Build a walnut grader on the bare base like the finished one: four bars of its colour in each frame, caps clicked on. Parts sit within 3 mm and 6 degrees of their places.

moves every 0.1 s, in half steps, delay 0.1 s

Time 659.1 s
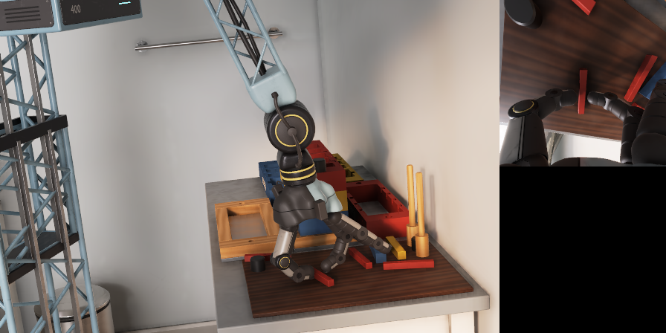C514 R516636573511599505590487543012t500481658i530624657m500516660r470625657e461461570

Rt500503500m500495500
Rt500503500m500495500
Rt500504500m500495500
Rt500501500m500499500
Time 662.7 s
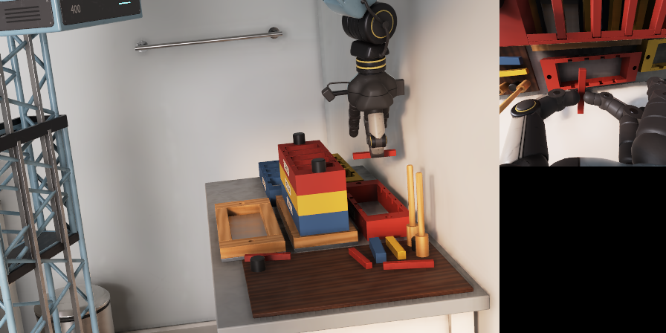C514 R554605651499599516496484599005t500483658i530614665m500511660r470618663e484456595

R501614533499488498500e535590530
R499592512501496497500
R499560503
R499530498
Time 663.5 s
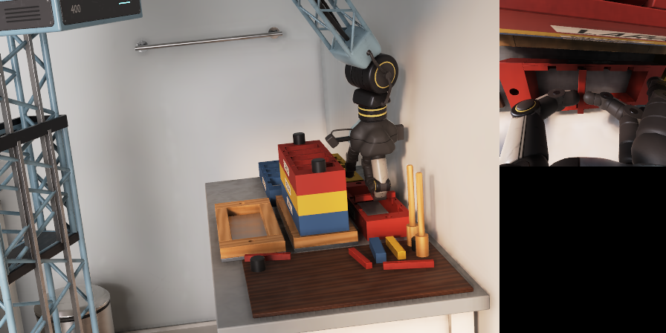C514 R554625655499599516490484598005t500483658i530614665m500511660r470618663e489471600

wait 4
R500506500499500503500
R500510500
R500510500
hold
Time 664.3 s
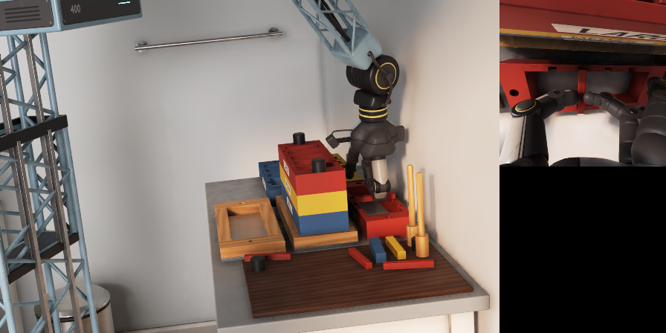C514 R554627655498599516491484598005t500483658i530614665m500511660r470618663e490473600

R499502498496500500500
R500502500491500500500
R502504504487500500500t500502499m500499500r500501499
R501502506485500501500
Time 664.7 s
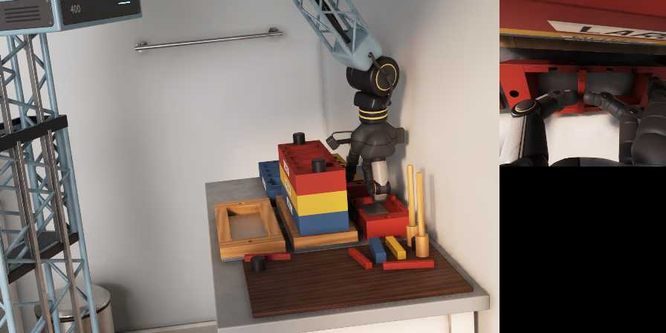C514 R554627655498599512491488599005t500483658i530614665m500511660r470618663e492471605

R500502504488500499500
R498502501
R499504498m500498499
R498508496
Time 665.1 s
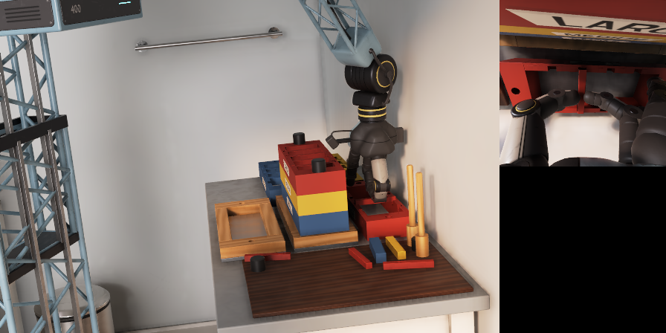C514 R554628656499600506491494599005t500483657i530614665m500512660r470615665e495469609

R499510498
R500510500r500503498
Rt500501500m500499500r500501499
Rt500499500m500501500r500499500
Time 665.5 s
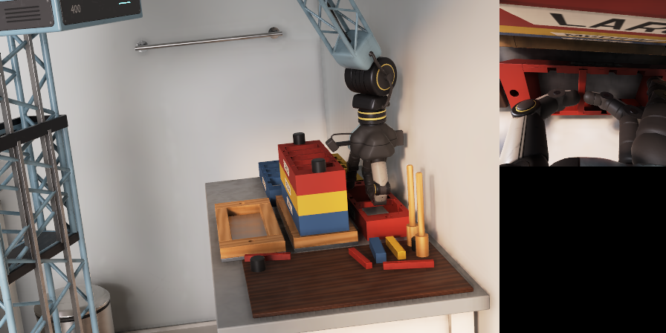C514 R554630655499600506491494599005t500483657i530614665m500512660r470617664e495470610

Rr500499501
Rt500498500m500502500
Rt500495500i500505496m500506500r500504497
Rt500496500i500507494m500506500r500506495
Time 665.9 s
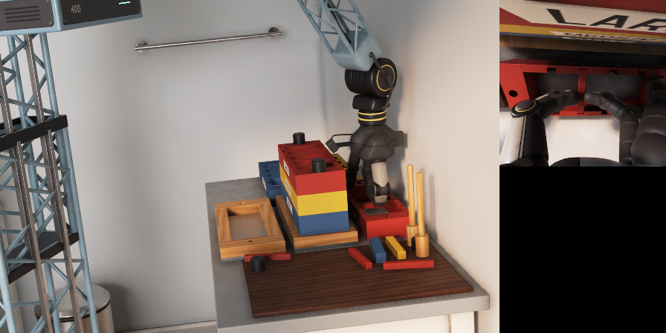C514 R554630655499600506491494599008t500482658i530615665m500513660r470616664e495470610

Rt500498500i500508494r500506495
Ri500506496r500505495
Rr500504496
Ri500501499
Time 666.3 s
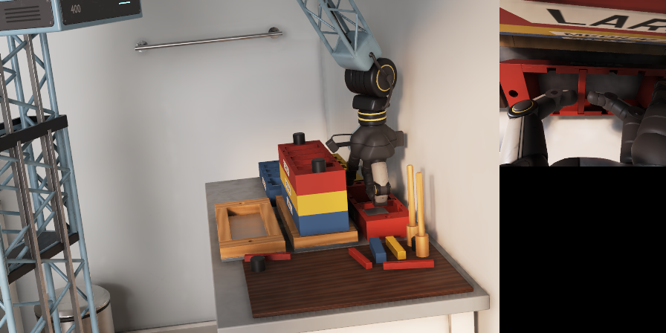C514 R554630655499600506491494599016t500479657i530624658m500518660r470621660e495470610

hold
hold
R500486500
R500468500
R495446498
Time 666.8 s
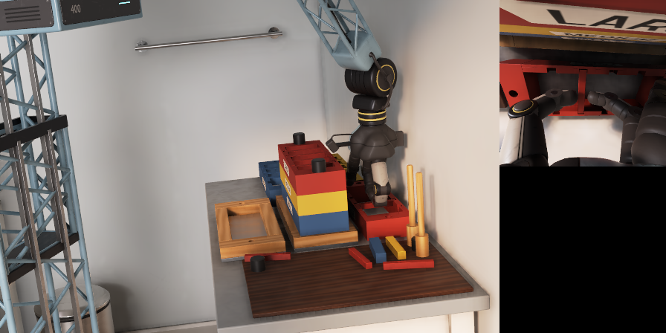C514 R554628655499600506491494599016t500479658i530623659m500518660r470620661e495468609

R486438498e485448483
R477454498
R472482498
R479498499501500502500
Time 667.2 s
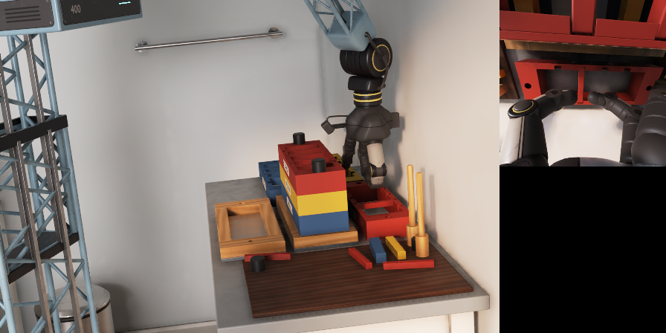C514 R551618655499600506491494599016t500479658i530623659m500518660r470620661e493459607

hold
hold
hold
hold
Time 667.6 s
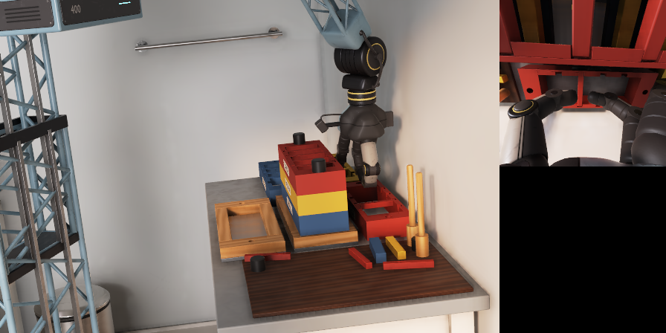C514 R549619655498600506491494599016t500479658i530623659m500518660r470620661e492459606

Rt500497503m500503502
Rt500483514m500518513
Rt500460521m500544520
Rt500443517m500558515
Rt500448506m500550504
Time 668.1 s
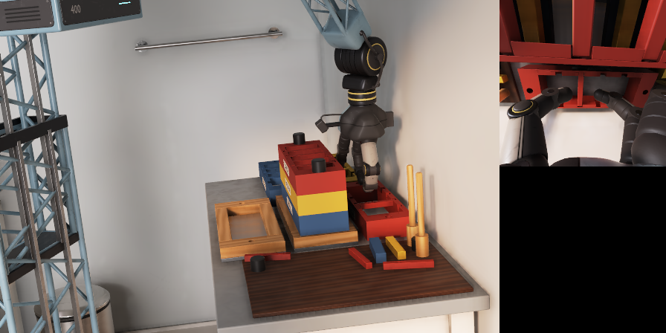C514 R549619655498600506491494599093t500444679i530623659m500561681r470620661e492459606

Rt500464497m500530497
Rt500481495
Rt500492497
hold
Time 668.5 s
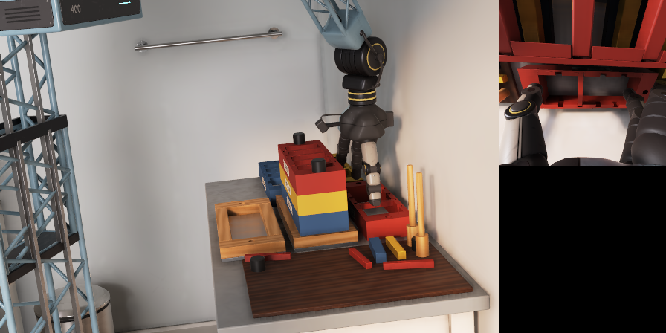C514 R549619655498600506491494599152t500409676i530623659m500590678r470620661e492459606

R498492501t500502500m500497500
R498476501t500506500m500493500
R500446500t500509500m500491500
R501414497t500510499m500490499
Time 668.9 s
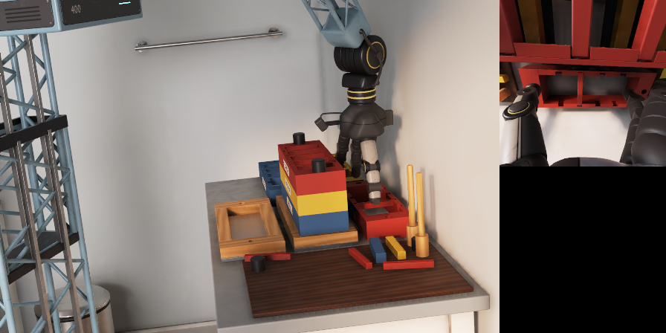C514 R549616655498600506491494599148t500413677i530623659m500584679r470620661e491455606

R499388498500502500500t500509499m500490499e467414483
R494372496500504500500t500507499m500490499e459408480
R490364494501506502500t500506500m500490500e453402481
R486360489501510502500t500506500m500490500e447400483
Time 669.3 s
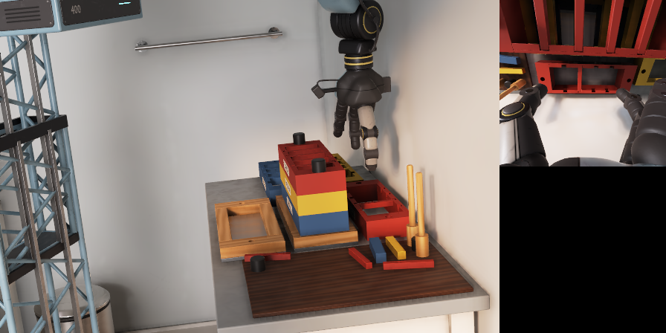C514 R548593654499600506492494600124t500424676i530623659m500571678r470620661e484436603

R479364484499516503500t500507500m500489501e441400484
R467368478499524503500t500508499m500489500
R450388467500538504500t500508500m500489500
R432418451501552506500t500508500m500489500
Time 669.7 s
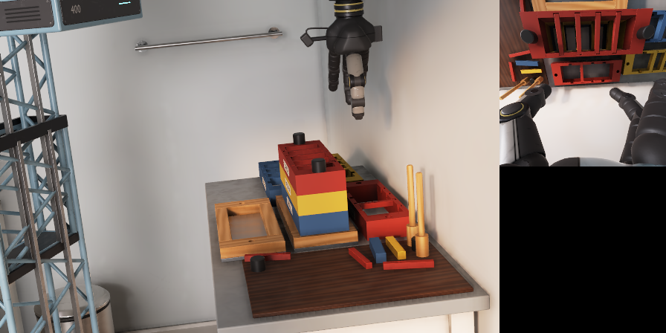C514 R543566651500600506505494600102t500432676i530623659m500558678r470620661e471415601

R420464441501562506500t500509500m500489500
R416504437501566506500t500509500m500488500
R420534437503566505500t500509500m500488500
R429544437503566505500t500509500m500488500e478490486
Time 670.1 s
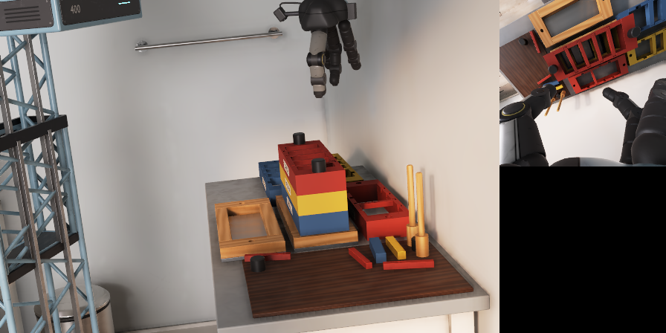C514 R528561639499600507546495588079t500441676i530623659m500544678r470620661e460403600

R441548438503568505500t500509500m500489500e487500486
R452548439502568504500t500510500m500489500e495506489
R462548441502566504500t500510500m500489500
R472546443502566504500t500511500m500488500
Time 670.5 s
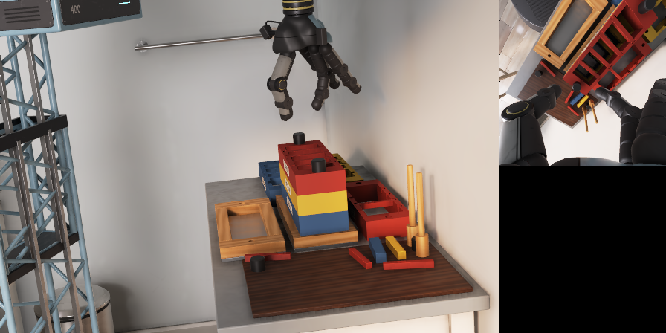C514 R517570627500600509582495558055t500452676i530623659m500530678r470620661e459404597

R479546443502566504500t500512500m500495500
R486546444504566503500t500512500m500495500
R493546445504564503500t500512500
R499546443503566501500t500512500
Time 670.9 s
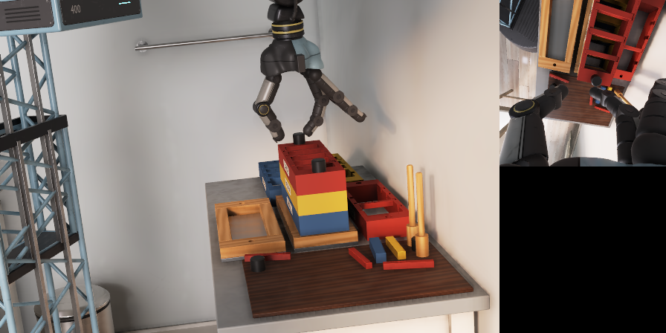C514 R513580616502599511599496515034t500465676i530623659m500522678r470620661e460409594

R509548445503566501500t500505500
R514548446504566500500t500502499i500500499m500496499r500503498
R521546447504566498500t500502500i500502498m500499500r500505496
R525546447504566498500t500505500m500501500
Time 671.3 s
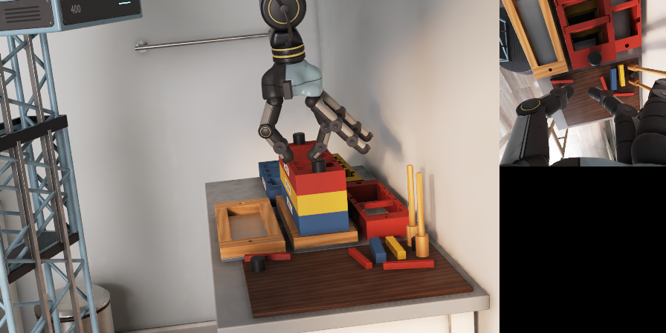C514 R515589605506599512595498469023t500472676i530621660m500519678r470622660e463416591

R536546451504566498500
R547546450504566498500t500501499m500499499r500501499
R554546451501566497500t500502500i500504496m500501500r500502498
R564546453501566497500i500504496m500501500r500502498
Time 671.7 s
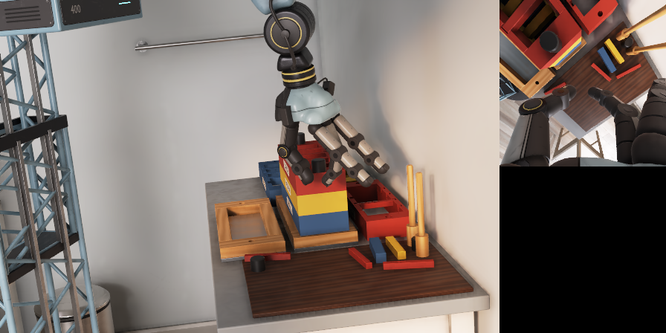C514 R523599594512599511571499429020t500476676i530622660m500519678r470623658e468426590

R576546454500566496500
R587548455502566495500i500503497
R593548454502566495500
R596546455500566496500e557566539
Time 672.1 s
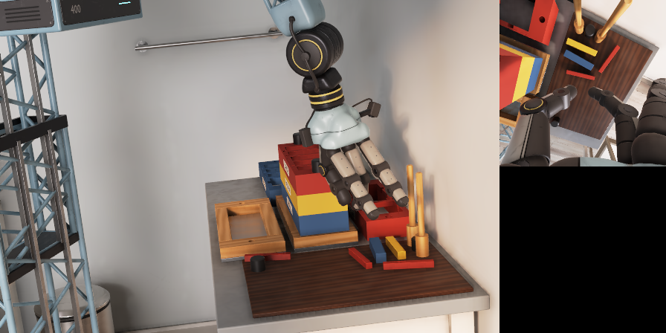C514 R539608585518598506532500405020t500477676i530621660m500520678r470623659e478438594

R591550462500560496500
R574560470498548496500i500503497
R546564480498532496500
R522554491
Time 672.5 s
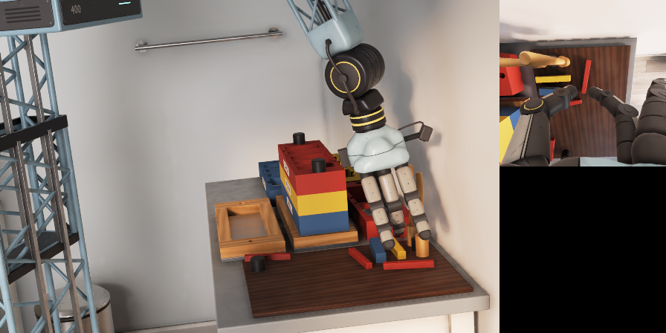C514 R555619578520598499494500400020t500477676i530620661m500520678r470623659e487453600

R503536496i500503497
R498516501
Ri500503497
Ri500503497
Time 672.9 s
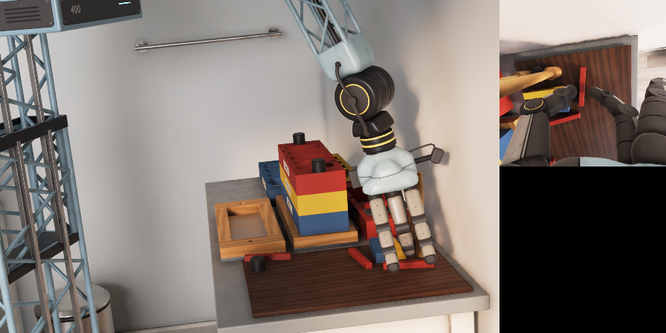C514 R556626577521598498490500400020t500477676i530618662m500520678r470623659e488458600

Ri500506494
hold
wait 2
R500512500
R500524500
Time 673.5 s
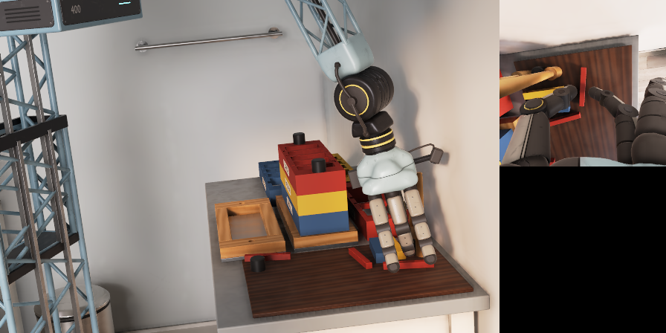C514 R556626577521598498490500400020t500477676i530619662m500520678r470623659e489458601

R500532500
R502528499
R500518500
hold
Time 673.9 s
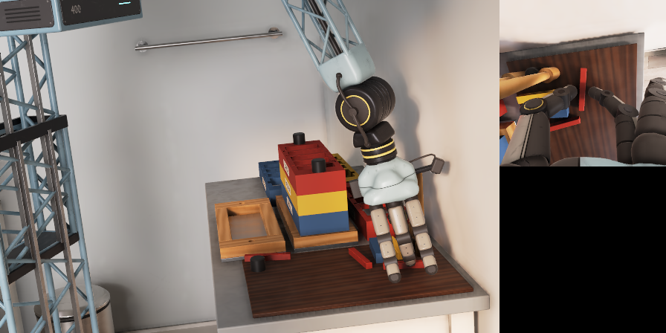C514 R556632577521598498490500400020t500477676i530619662m500520678r470623659e489463600

hold
Rt500502500m500499500r500502498
Rt500505500m500496500
Rt500505500
Rt500505500m500496500
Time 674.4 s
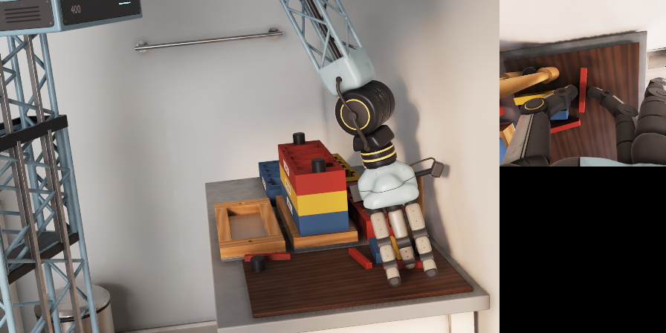C514 R556632577521598498490500400015t500480676i530619662m500518678r470622659e489463600

Rt500505500m500496500
Rt500505500m500496500
Rt500505500m500496500
Rt500501499i500505495m500498499r500502498
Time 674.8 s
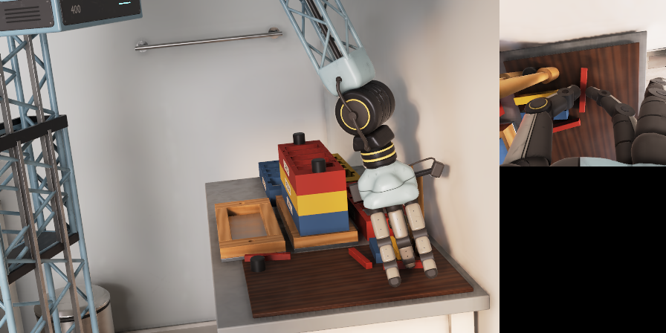C514 R556632577521598498490500400006t500485676i530619662m500515678r470622660e489463600

Ri500504496r500501499
Ri500503497r500500499
Ri500503497r500500499
hold
Ri500504496r500503497
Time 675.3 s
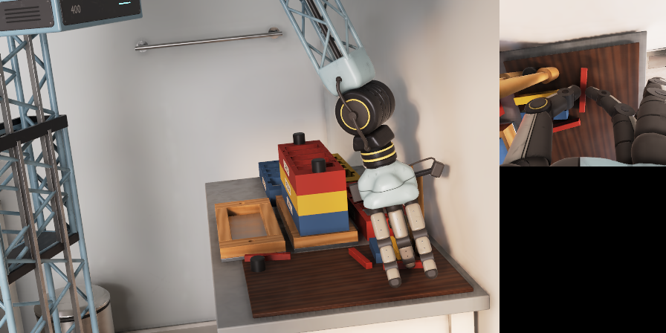C514 R556632577521598498490500400007t500484676i530616664m500515678r470616664e489463600

hold
R500500500500498500500i500505496r500505496
R499500498500490500500
R499500494500484500500
R500500491500480500500
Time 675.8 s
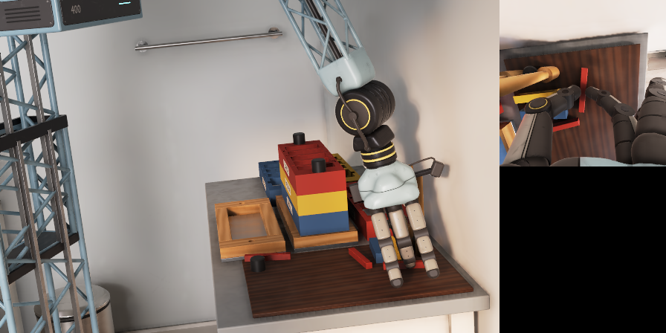C514 R556632577521598499496500400007t500484676i530619662m500515678r470619662e488464599

R500500491500478500500
R501500493500478500500
R499500494500478500500
R498502492500476500500
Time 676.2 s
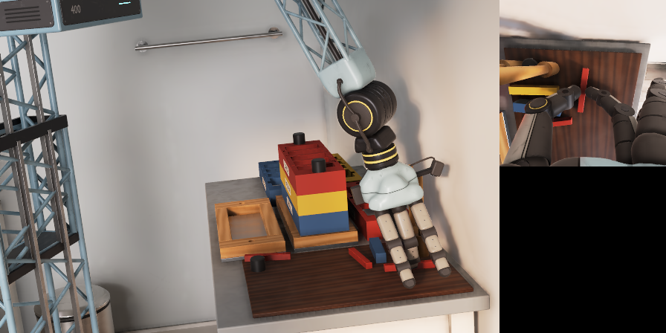C514 R557632575521598502511499401007t500484676i530619662m500514678r470620661e485465594

R501502493500476500500
R500500491500478500500
R501500493500480500500
R499500494500480500500
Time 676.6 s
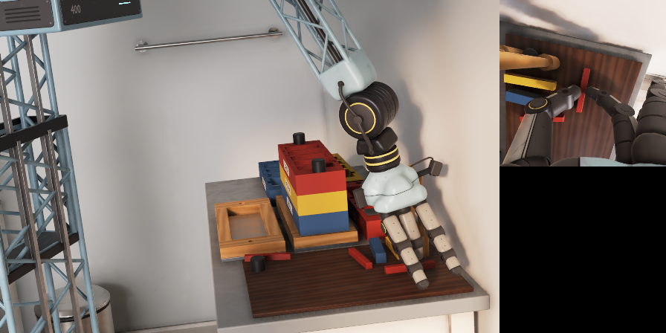C514 R557632574520598505527499404006t500484676i530620662m500514677r470620661e482467590

R500500496500486500500
R501500497
Ri500501499m500499500
Rt500499500i500501500m500500501r500501500
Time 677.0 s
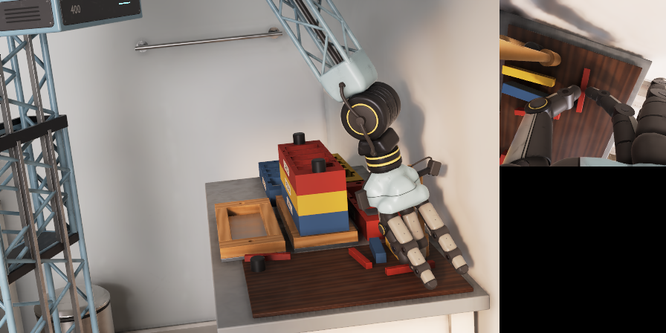C514 R557632573520598506533499406007t500484676i530619662m500514678r470620661e481468589

Rm500501500
hold
Rt500498500i500500501m500501499
Ri500501500m500502500
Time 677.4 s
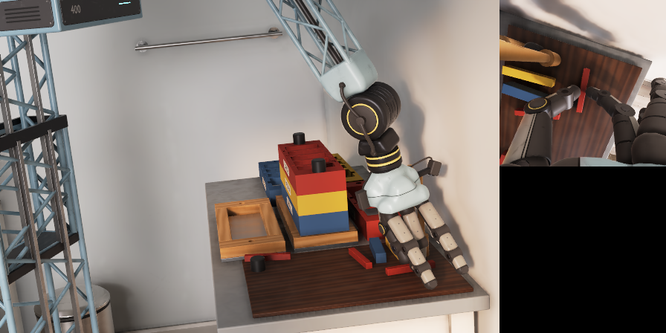C514 R557632573520598506533499406009t500483676i530620661m500515678r470620661e481468589

Rt500495500m500505500
Rt500495500i500502498r500502498
Ri500504497r500503497
Rt500497500r500503497
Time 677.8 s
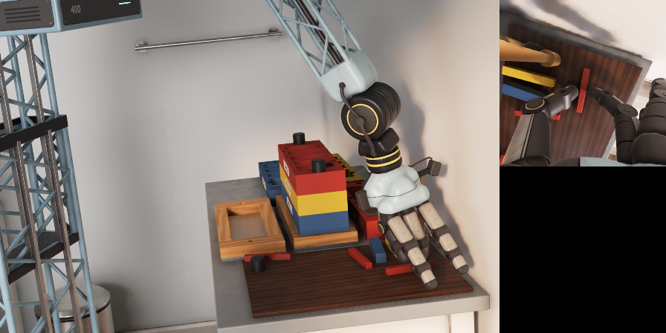C514 R557632573520598506533499405019t500478676i530623659m500520678r470622659e481468589

Ri500502498r500503498
Ri500502498
hold
Ri500504496
hold
R500498500i500504496
R500486500
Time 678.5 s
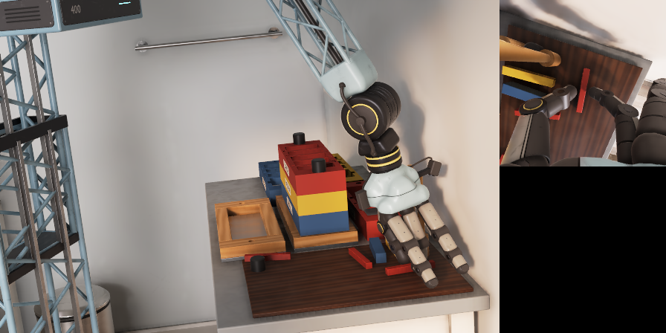C514 R557632573520598506533499405020t500477676i530622660m500520678r470625657e481468589

R500472500
R500462500
R500462500
R498476501
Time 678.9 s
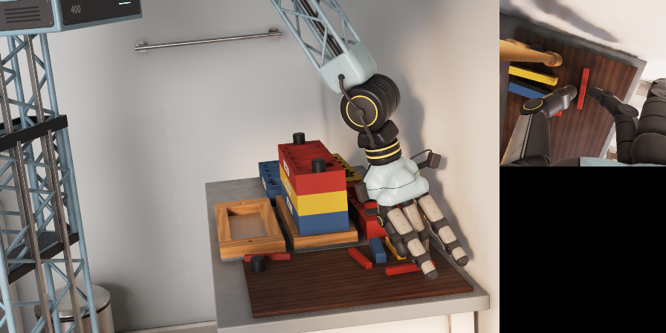C514 R557626573520598506533499405020t500477676i530622660m500520678r470625657e480462589

hold
hold
hold
hold
Rt500496502m500504502
